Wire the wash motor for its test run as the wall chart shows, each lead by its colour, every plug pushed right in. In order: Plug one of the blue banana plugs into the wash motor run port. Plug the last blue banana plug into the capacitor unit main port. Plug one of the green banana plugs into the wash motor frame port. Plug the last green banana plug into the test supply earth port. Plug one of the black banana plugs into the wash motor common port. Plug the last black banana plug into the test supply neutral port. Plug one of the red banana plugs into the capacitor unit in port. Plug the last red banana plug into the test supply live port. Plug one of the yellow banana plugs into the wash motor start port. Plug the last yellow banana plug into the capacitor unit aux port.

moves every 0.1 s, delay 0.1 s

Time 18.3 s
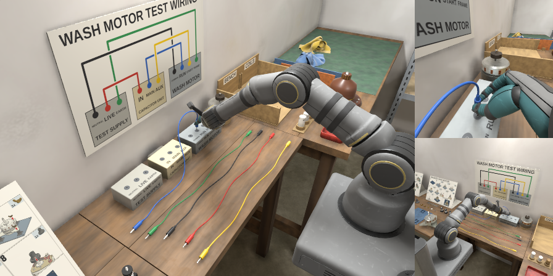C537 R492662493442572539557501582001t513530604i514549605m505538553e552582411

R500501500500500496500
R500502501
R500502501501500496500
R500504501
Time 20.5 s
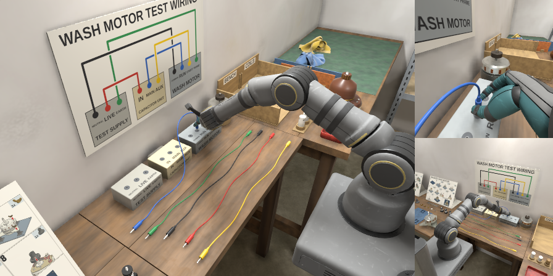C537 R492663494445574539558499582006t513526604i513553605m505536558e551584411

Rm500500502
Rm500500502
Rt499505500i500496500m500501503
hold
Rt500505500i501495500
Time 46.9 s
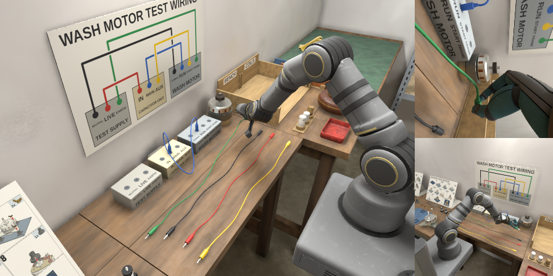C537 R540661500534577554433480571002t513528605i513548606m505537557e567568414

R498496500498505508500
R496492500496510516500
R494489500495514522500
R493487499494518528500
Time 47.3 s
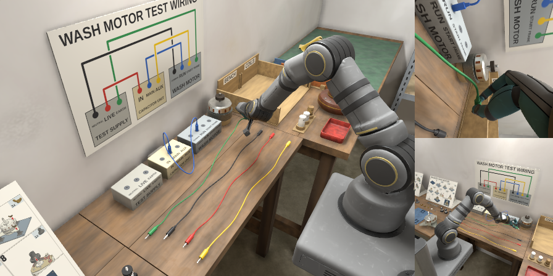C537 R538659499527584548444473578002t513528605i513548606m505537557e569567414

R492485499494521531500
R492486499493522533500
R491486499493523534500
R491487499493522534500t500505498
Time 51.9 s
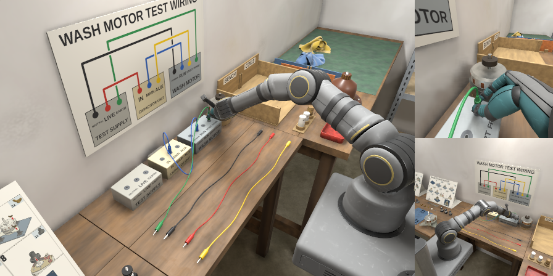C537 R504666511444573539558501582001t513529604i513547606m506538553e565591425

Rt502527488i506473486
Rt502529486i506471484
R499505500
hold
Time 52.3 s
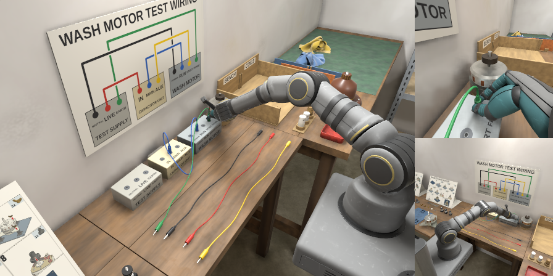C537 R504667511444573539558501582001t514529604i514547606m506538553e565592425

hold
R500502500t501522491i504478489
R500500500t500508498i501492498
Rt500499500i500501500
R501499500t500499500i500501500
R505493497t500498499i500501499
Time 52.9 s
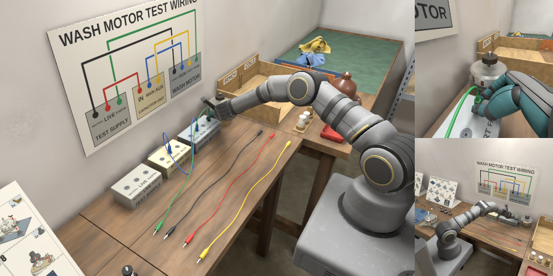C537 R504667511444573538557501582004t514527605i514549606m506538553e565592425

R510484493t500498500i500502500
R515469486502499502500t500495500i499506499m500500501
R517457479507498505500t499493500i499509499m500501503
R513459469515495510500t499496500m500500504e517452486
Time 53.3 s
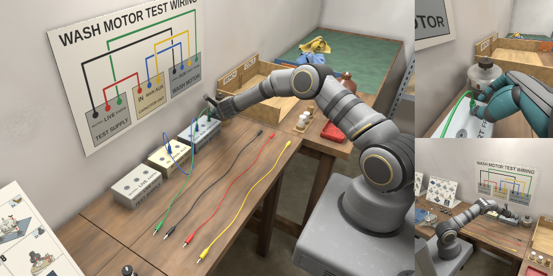C537 R507660508442572539557500582011t513523604i513554605m506538554e568583424

R506469461522492515500i500504500m500499506e515467490
R498479455528489520500m500498504e511485498
R491484451532486523500m500500502
R486486446534483525500m500500502
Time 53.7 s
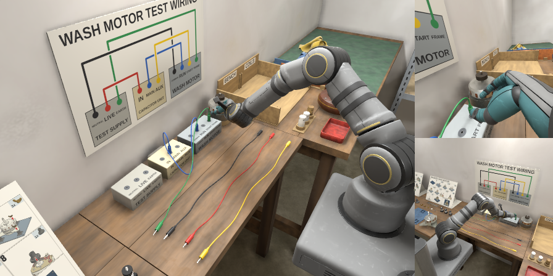C537 R508651497430551550551487585014t513521604i513558605m506537560e571575421

R484488442534481524500
R480490435533477519500m500499502
R476491430532474512500
R471494425530470503500
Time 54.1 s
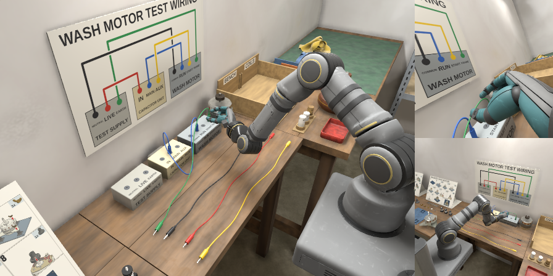C537 R502647479413519545538466586014t513521604i513558605m506536562e567581423

R468496423528468494500
R465498421526467488500
R464499421523466484500
R465502422518465481500
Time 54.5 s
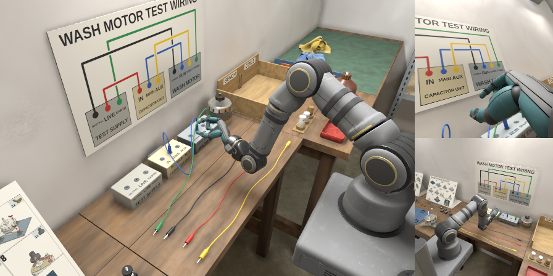C537 R490646452403520516500439579014t513521604i513558605m506536562e560582418

R466506425511465478500
R469510430504465476500
R471514435497466473500
R474516439492468472500
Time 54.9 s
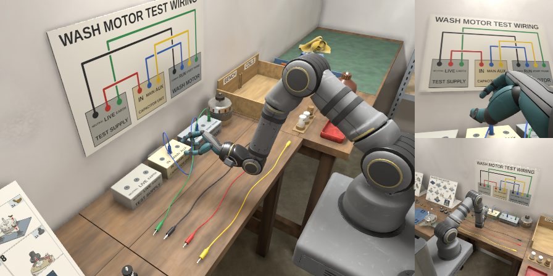C537 R480650430411542483459441569014t513521604i513558605m506536562e557575411

R475518443488469470500
R476522446486470470500
R477527450485471470500
R480537458485472472500
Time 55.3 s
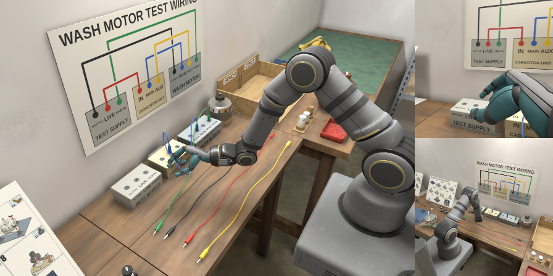C537 R474656414433559454428465559014t513521604i513558605m506536562e556570406

R483546467485475474500
R488546478487480479500
R492539487489485485500
R496526493493491491500
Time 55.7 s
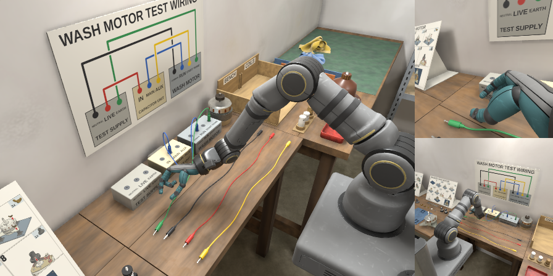C537 R470670404463562431410493542014t513521604i513558605m506536562e551579408

hold
hold
hold
hold
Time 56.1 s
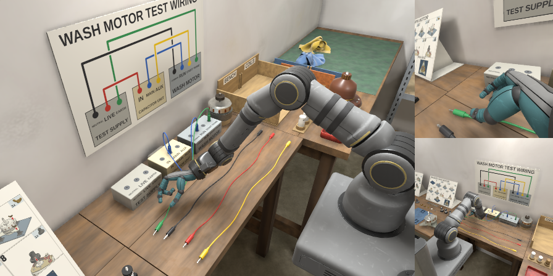C537 R470673404467562429408497540014t513521604i513558605m506536562e550583409

hold
R498503495t500501500
R495508488t501507499i501494499
R492514479t500502500i500499500
R489520472t500505499i500495499
R490523473t501512496i501488496m500500498
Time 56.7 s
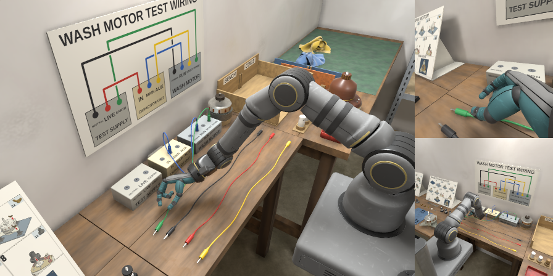C537 R468675400466561429408496540009t513524604i513555605m506536562e548585408

R492523478500501500500t500501500i500499500m499500500
R495520485t499495501i499505501
R497517491t499492502i499507502m500500502
hold
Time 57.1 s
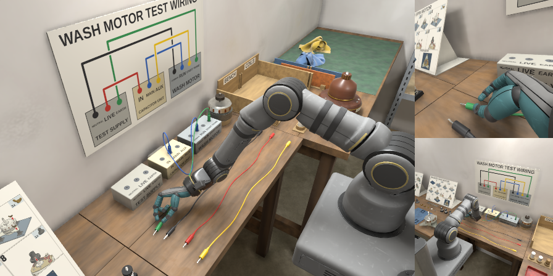C537 R465682393466561429409496540006t513526604i513554604m505536562e545590407

R500506499
hold
R500502500
hold
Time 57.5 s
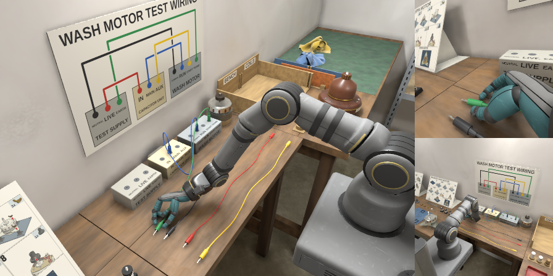C537 R465684393466561429409496541009t515524604i513555605m506536563e545592407

Rt498498501
Rt498501501i500499501
Rt498504500i500497500
R500500500t498505500i500496500
Rt498506500i500495500
Ri500495500
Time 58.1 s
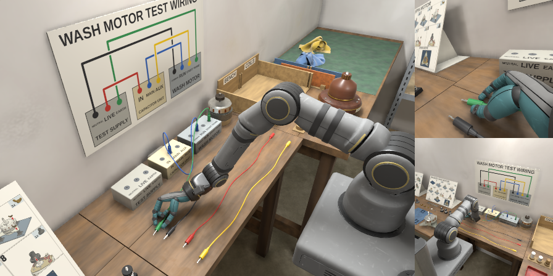C537 R465684393466561429409496541004t515527605i513552605m506536563e545592407

Rt498505500i501495500
Rt498502499i500498499
Rt499507498i501495498m500500499
R501499500t499511496i501491497m500500497
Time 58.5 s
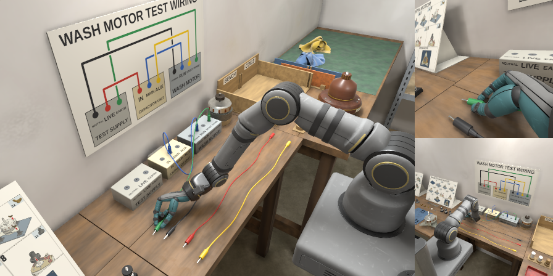C537 R465684393466561429409496541001t515529605i513550605m506536562e545592407

R501491500
R501481501502499500500i502490497m500500497
R501466504506496502500t499506498i501493498m500500497
R503456507512493503500t500504499i501495499
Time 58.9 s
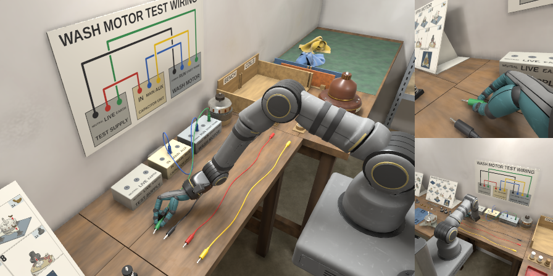C537 R465680393467563430408496540000t513530605i513550606m506536559e546588406

R504450510516490505500m500500497
R505451511518489505500i501495498
R504459509516490504500
R503470507512492503500t501505498
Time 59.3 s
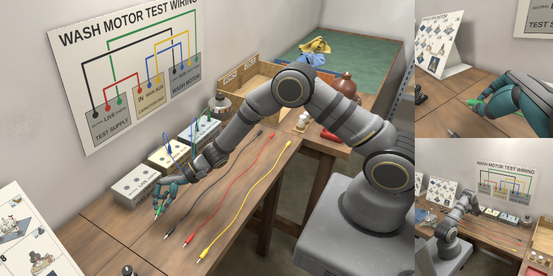C537 R466666396470573438405485529001t513529605i514550605m506536556e550575403

R502482505508495502500i500496499m500500501
hold
R501496501
hold
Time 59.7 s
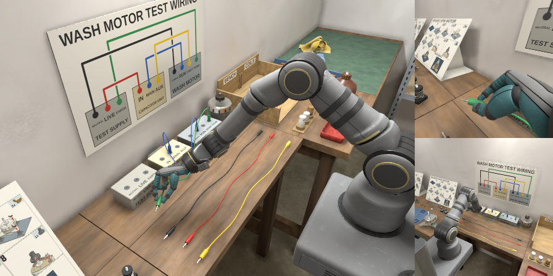C537 R467662397471576442404482524001t514530604i513550606m506536557e552572402

hold
hold
R500498502503498501500
R501496504508495502500
R501492507515491504500
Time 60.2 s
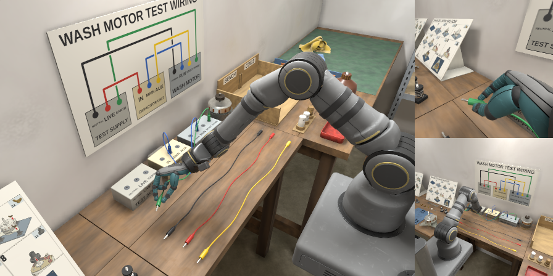C537 R467661397472578443404481522001t514530604i513550606m506536557e552572402

R502489510522487506500
R502486512527484508500
R503485514531482509500
R503485514533481509500
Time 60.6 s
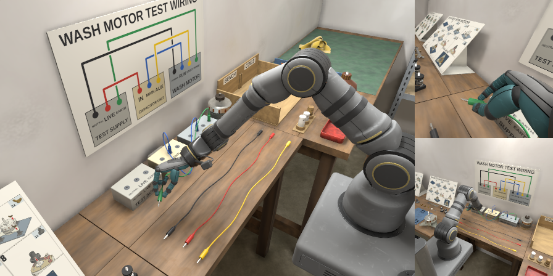C537 R468658401473588460404472502001t514530604i513550606m506536557e553568399

R503485515534480509500
R504487515534480509500
R504488516534480509500
R504491517534480509500
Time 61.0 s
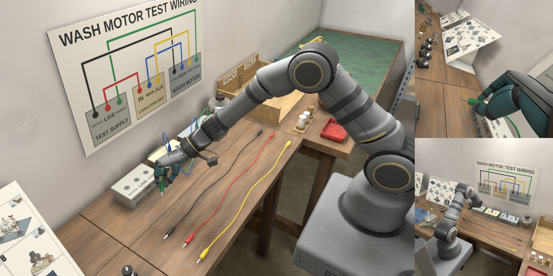C537 R469654406471595487410468471001t514530604i513550606m506536557e555564397

R504492518534480509500
R504494519534480509500
R505495520534480509500
R504497521534481510500
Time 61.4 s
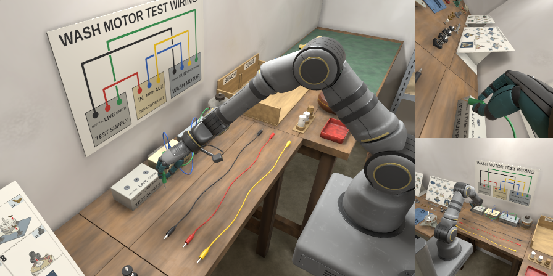C537 R470652413461590517423478440001t514530604i513550606m506536557e557562395

R500498524534481510500
R489501529532482509500
R477505534529483508500
R464509537522487506500
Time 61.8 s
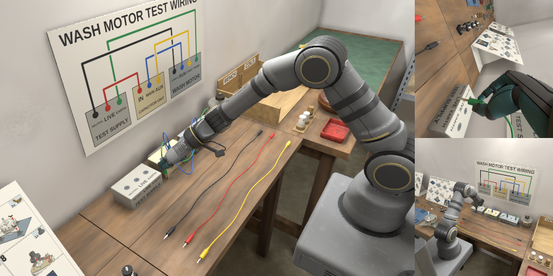C537 R467652421449579535436492424001t514530604i513550606m506536557e556563396

R457512537515491504500t502505499i501494498
R458516532t502506499i501493498m500501499
R464520525505498501500t501507498i501492497m500501498
R475521518t500508498i501491497
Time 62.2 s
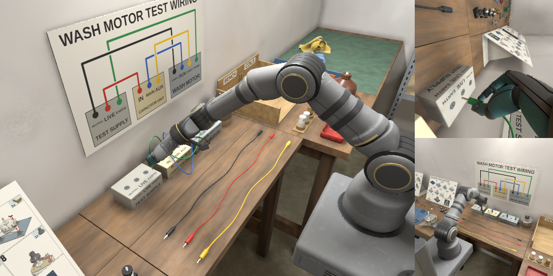C537 R454657432444572541443501418001t515530604i513549605m506537556e548575400

R483520511t500509497m500500498
R491514507i501491497m500500498
Rt500508498i501492498
Rt500504499i501495499
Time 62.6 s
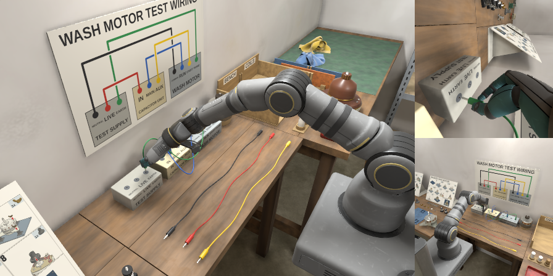C537 R451661435444572541442502418000t515530604i513549605m506537554e545583402

R500500501500500501500t499503499m500500501
Rt499504499m500500502
Rm500500503
hold
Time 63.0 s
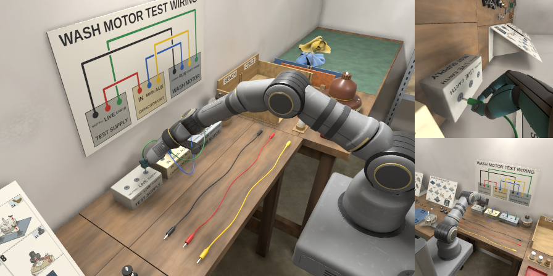C537 R451661435444571541442502418001t515530605i513549606m506537555e545583402

hold
R501500499
R501502499
R501504499
R501505499
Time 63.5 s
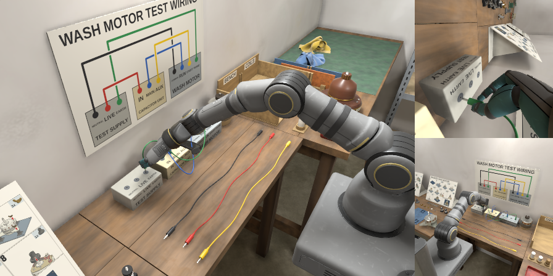C537 R451662434443571541442502418001t515530605i513549606m506537556e545583402

R501504500
hold
hold
hold
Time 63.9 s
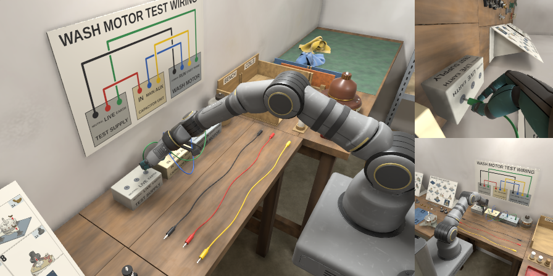C537 R451663434443571541442502418001t515530605i513549606m506537556e545583402

R500500500t500504499i500497499
Rt500501500i500499500
Rt500499500i500501500
Rt500499500i500501500
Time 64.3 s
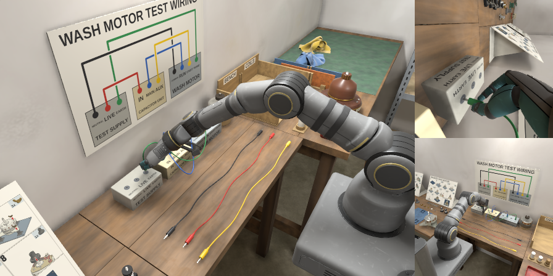C537 R451663434443571541442502418002t515529605i513550606m506537557e545584402

Rt500498500i500502500
Rt500497500i500503500
Rt500497500
Rt499498500m500499502
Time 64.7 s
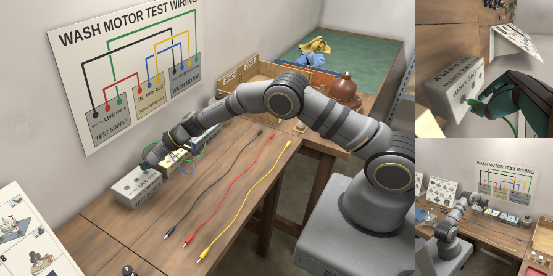C537 R451663434443571541442502418006t514526605i513553606m506537557e545584402

Rm500499503
Rm500500504
R500499501m500499503
R499498502499500500500t499500499m499500502
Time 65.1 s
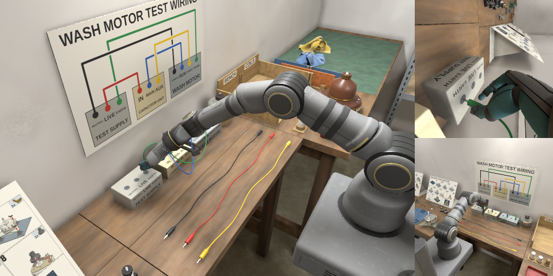C537 R451663434443571541442502418007t514525605i513554606m506536561e545584402

R498497504m499500502
hold
hold
R499499501i500499499
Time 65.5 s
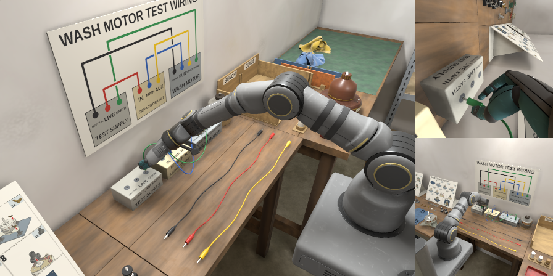C537 R450663435443572541443501418007t513525604i513554606m505536562e545584402

hold
hold
Ri499500500
hold
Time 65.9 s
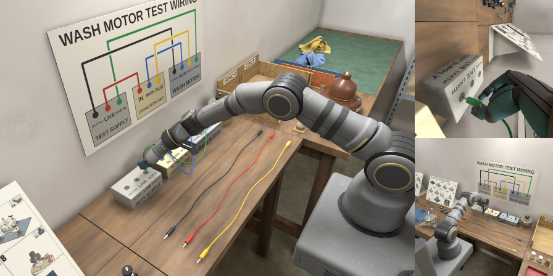C537 R450663435443572541442501418007t513525604i513553605m505536562e545585402

Rt500504500i500497500
hold
Ri501496500
Rt499504500i500496500
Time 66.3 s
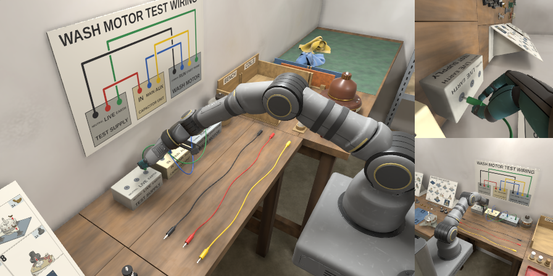C537 R450663435443572541442501418003t513528604i513551605m505536562e545585402

Rt500505499i500495499
Rt502515494i503485493m500500498
Rt503525488i505476487m500500497
Rt503526487i505475486
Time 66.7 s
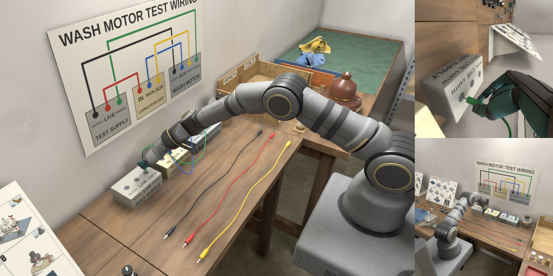C537 R450663435443572541442501418000t513530604i514548605m505537561e545585402

R501501501t503526487m500500497
R501504500i505475487
R501507500m500500497
R501510500
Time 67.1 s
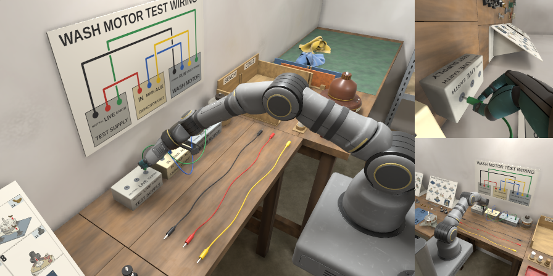C537 R450663435443572541442501418000t513531604i513548605m505537558e544585402

R501512501
R501514501500500500500i505474486m500500498
R501512501
R501511501
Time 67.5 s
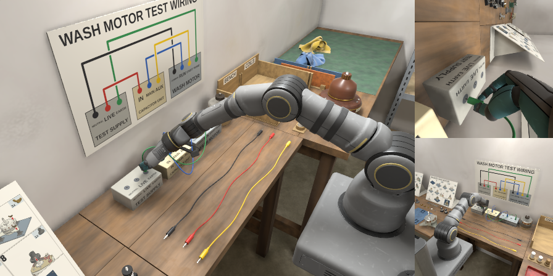C537 R450665435443571541443501418000t512531603i513549605m505537556e544586403

Rm500500498
hold
R500508502
Rt506525488m500501499
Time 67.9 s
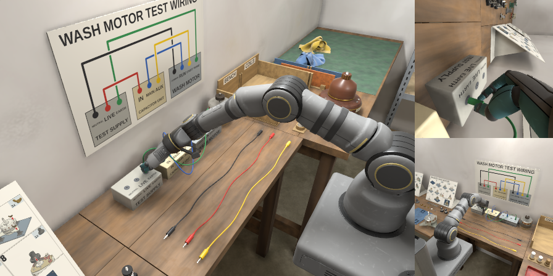C537 R450666435443571540443500418000t511531603i514549605m505537554e544587403

hold
Rt506526487i505473485
R500506502
R500507502
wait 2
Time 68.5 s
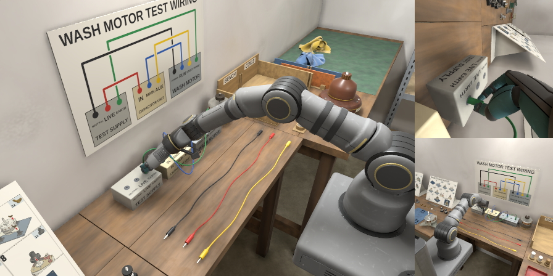C537 R450666435442571541443500418000t512531603i513549605m505538553e544587403

Rt507527486i506472484
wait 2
R500503501t503514495i503485494
R500500500t499500500i500500501
R500499500t500499500i500501500
R501498500t500499500i499501500
R505493497t501499500i500501499
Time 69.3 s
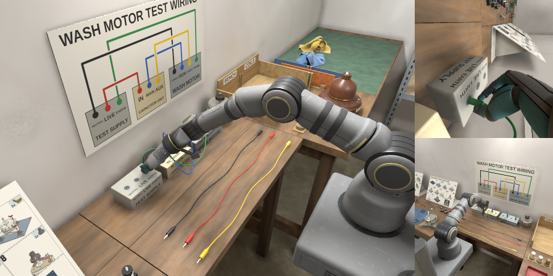C537 R450666435443572541442501418003t511529604i513551605m505538553e544587403

R511485494t501498500i500502500
R519470491500501502500t501493500i500507500m500499503
R529458493500502506500t500493500i499506500
R542457503501505516500t500495500m500499506e535449502
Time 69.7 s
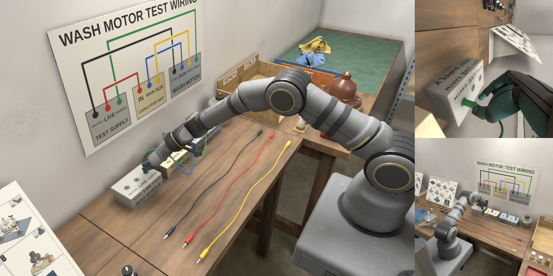C537 R456658432442570542441499419011t512523604i513557605m505537556e548578402

R555464515503508525500m500500504
R565473528504512533500
R570479537505517536500m500500502
R574484546502523533500t501499501m500500502
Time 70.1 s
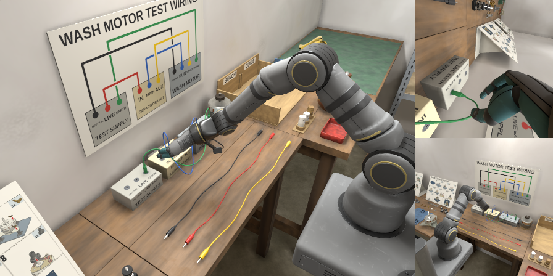C537 R471649437429551548437485424013t512522604i513558605m505537559e559567405

R576488552498528528500
R576493557493533521500m500500502
R576497559489535516500
R574500560486537511500
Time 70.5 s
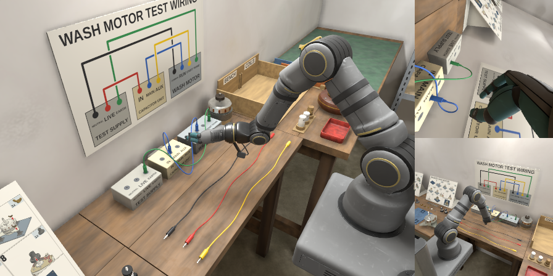C537 R497646456439537570421462451014t513521605i513558605m505536562e567566411

R574503560484538507500m500500501
R571507559484538501500
R569513556485538495500
R565519552485537489500
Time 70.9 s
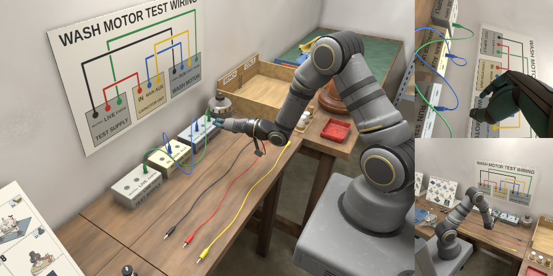C537 R519649473468548582411456491014t513521605i513558605m505536562e573564414

R561523548485537484500
R558528546486536480500
R554532544486535478500
R545539539487533478500
